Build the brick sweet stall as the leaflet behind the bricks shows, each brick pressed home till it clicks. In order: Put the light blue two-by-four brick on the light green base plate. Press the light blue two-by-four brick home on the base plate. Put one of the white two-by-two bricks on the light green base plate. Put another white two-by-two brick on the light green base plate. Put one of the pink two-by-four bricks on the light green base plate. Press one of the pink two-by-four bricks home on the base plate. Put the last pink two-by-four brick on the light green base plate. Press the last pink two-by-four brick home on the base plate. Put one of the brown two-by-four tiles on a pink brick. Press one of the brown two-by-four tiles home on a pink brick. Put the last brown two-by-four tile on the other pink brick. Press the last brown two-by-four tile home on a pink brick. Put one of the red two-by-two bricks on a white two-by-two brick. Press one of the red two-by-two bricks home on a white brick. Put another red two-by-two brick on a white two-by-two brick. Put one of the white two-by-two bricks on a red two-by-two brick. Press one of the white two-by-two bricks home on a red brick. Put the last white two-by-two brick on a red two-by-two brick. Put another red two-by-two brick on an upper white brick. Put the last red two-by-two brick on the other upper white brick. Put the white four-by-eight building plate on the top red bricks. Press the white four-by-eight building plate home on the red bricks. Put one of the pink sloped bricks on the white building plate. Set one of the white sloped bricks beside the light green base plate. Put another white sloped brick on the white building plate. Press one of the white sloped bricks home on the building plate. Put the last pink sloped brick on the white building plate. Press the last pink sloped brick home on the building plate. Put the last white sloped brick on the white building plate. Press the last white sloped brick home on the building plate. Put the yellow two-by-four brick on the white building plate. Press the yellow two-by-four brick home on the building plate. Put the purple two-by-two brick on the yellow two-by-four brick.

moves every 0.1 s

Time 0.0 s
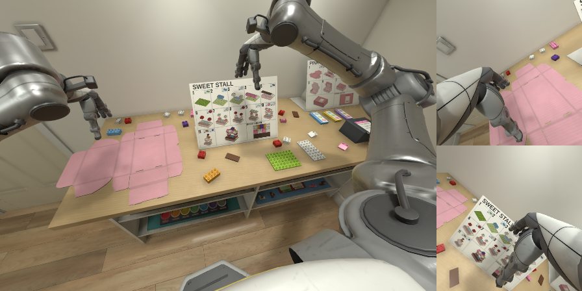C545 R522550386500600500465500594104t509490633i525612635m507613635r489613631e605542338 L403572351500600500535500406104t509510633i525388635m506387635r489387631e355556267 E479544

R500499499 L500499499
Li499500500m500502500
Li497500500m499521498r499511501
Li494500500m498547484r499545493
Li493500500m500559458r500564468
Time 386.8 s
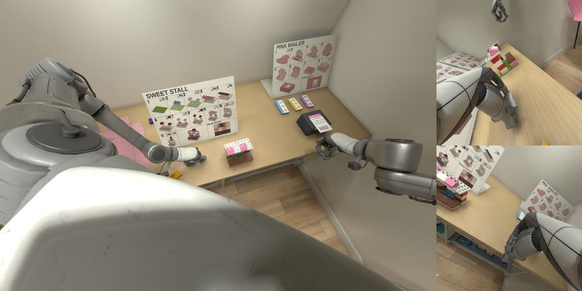C562 R602640320500600500475500597000t519546622i520559623m507547573r489545566e649540234 L470679325519598506406519471014t516471622i518428623m507453573r489456565e385570338 E524561

Lt500491498m500500497r500499497
Ri500498499
L500498500t500491498m500500497r500499497
L500491500
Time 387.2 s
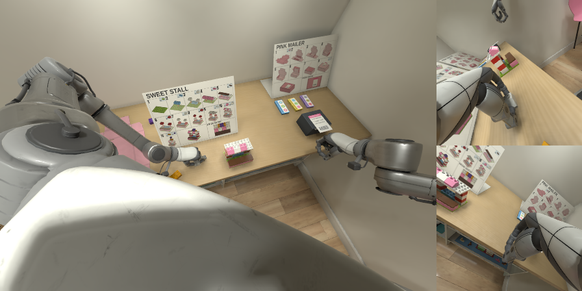C562 R602640320500600500475500597000t519546622i520559623m507547573r489545566e649540234 L470678325518598506406519471014t516471622i518429623m507453570r489455562e384570338 E524561

L500481499
L503469499500499499500t500492497m500499499r500499499
L506460500500496500500t500492497m500498499e494475500
L516455502500491500500t500492497e500477505
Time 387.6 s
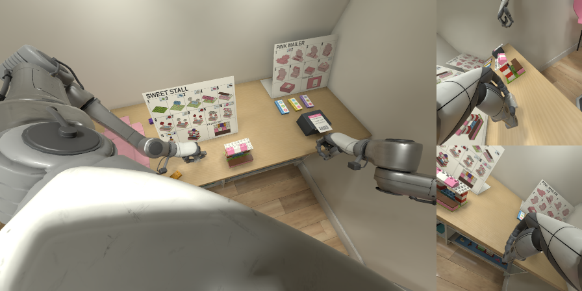C562 R603640319500600500475500597000t519546622i520559623m507547573r489545566e649540234 L472665325518598506408519467015t516471622i518429623m507452568r489454561e381562337 E524561

L525456505500486501500t500492498e508486510
L530467506500483501500t500491498i501506499e518501515
L532478506500481501500t500491498e527513520
L532484506500480501500t500491497
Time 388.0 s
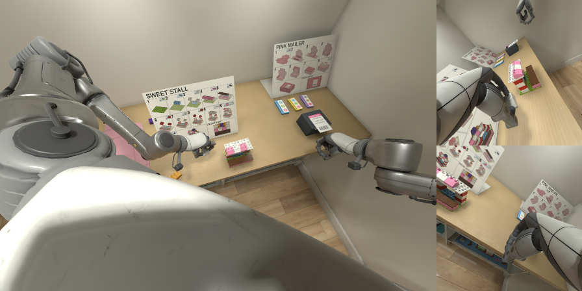C562 R602640320500600500475500597000t519546622i520559623m507547573r489545566e649540234 L484652328515598509418518445015t516471623i518429623m507451568r489454560e387561343 E524561

L532486505500480502500t500492497
L532488504500480501500t500492497
L532488504500480501500t500492497e546528518
L532488504500480501500t500492497e550526517
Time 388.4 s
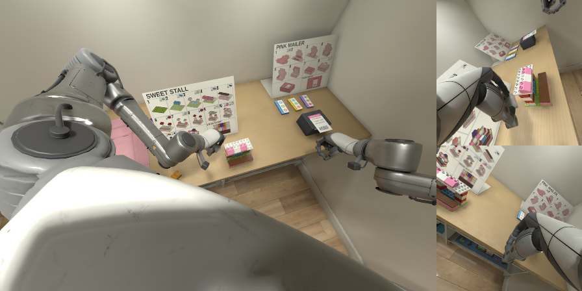C562 R602641319500600500475500597000t519546622i520559623m507547573r489545566e649540234 L496648331510599511436515424015t516471623i518429623m507451568r489454560e403571350 E524561

L532488504500480501500t500492497e552526514
L532488504500480500500t500492497e552525510
L532488504499479500500t500491497e552524507
L531488504499479500500t500491497e552521504
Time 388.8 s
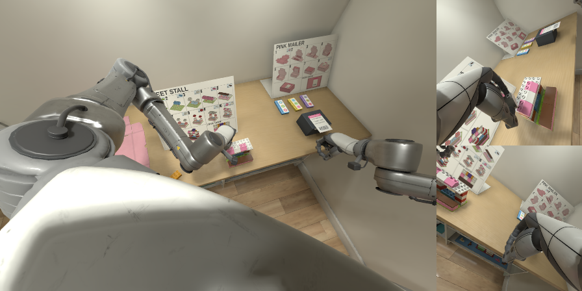C562 R602640319500600500475500597000t519546622i520559623m507547573r489545566e648540234 L509643332506599511460512409015t516471622i518429623m507451568r489454560e423580354 E524561

L530488504500479501500t500491497
L529487504500480501500t500491497
L528486504499480500500t500491497e547509500
L527486505499480499500t500491497e556476511
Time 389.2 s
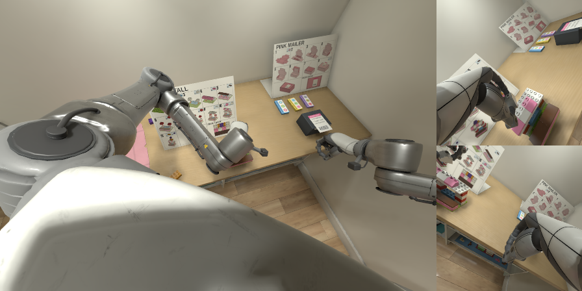C562 R602640319500600500475500597000t519546622i520559623m507547573r489545566e648540234 L520638334502600510487510401015t516471622i518429623m507451568r489454560e442587355 E524561

L525485505500480500500t500492497e561451517
L523485506500480500500t500491497e556447513
L521488505499480500500t500491497e546460505
L519500505498481500500t500491497e535482498
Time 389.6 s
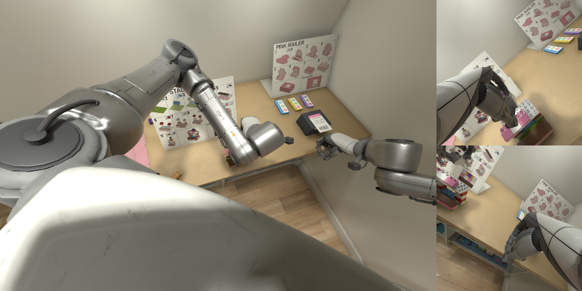C562 R602641319500600500475500597000t519546622i520559623m507547573r489545566e648540234 L529634337499600509515509402015t516471622i518429623m507451568r489454560e464569359 E524561

L516514504498483500500t500491497e526499494
L510527503499488500500t500491497e521502494
L505532502499494500500t500491497e514504495
L501529501t500491497e507508496
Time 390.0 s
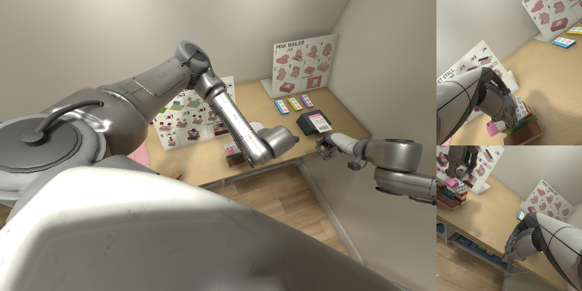C562 R602641319500600500475500597000t519546622i520559623m507547573r489545566e648540234 L534645338497600507530508405015t516471622i518429623m507451568r489454560e474569357 E524561

L499522499t500491497e503510496
L498512499t500491497
Lt501491497
Lt501491497
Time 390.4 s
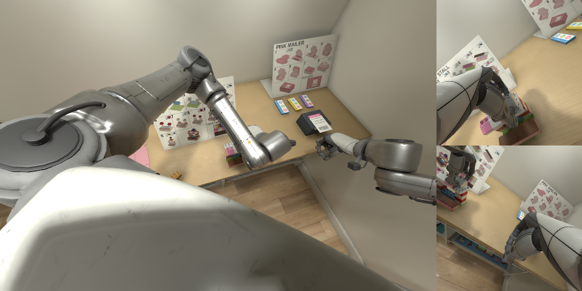C562 R602641319500600500475500597000t519546622i520559623m507547573r489545566e648540234 L534649338498600507529507405015t516471622i518428623m507451568r489454560e474572356 E524561

Lt501491497
Lt501491497
Lt501491497
L498499500t501491497
Lt501491497
L498499500t501491497
Lt501491497
Lt501491497
Lt501491497
Ri500499499 L500501498503498500500t501491497
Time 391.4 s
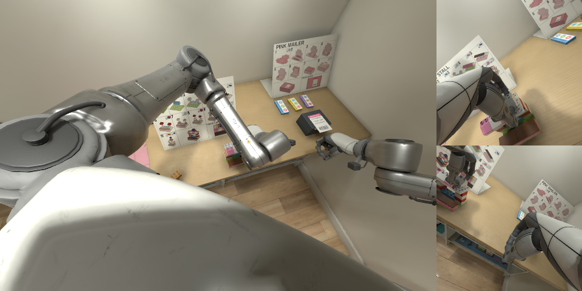C562 R602641319500600500475500597000t519546622i520559623m507547573r489545566e648540234 L534649338498600507529507405015t516471622i518428623m507451568r489454560e474572356 E524561

L502503496506495501500t501491497
L502507496507494501500t501491497
L501511497t501491497
L498512498t501491497
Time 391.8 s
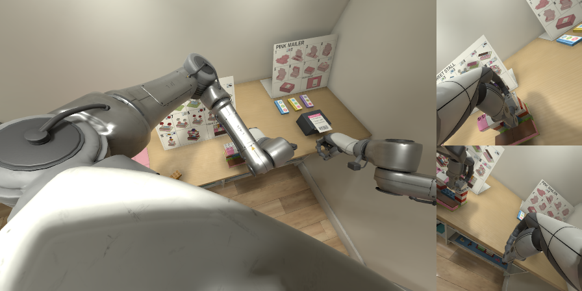C562 R602641319500600500475500597000t519546622i520559623m507547573r489545566e648540234 L534652337496599514535515407015t516471622i518428623m507451568r489454560e478576353 E524561

L495510498t501491497
L494507498t501491497
L495504499t501491497
L497502500t500491497
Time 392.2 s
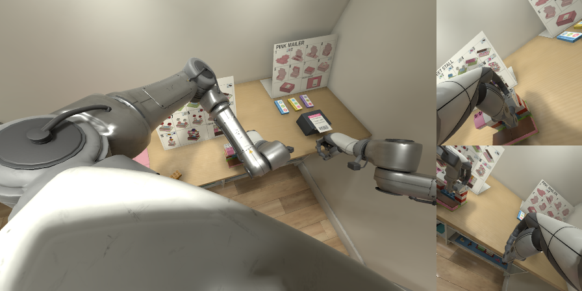C562 R602640319500600500475500597000t519546622i520559623m507547573r489545566e648540234 L533656337496599514535515407015t516471622i518428623m507451568r489454560e478579352 E524561

L498502501t500492497
L498501502t500492498
L497501503
L497501504
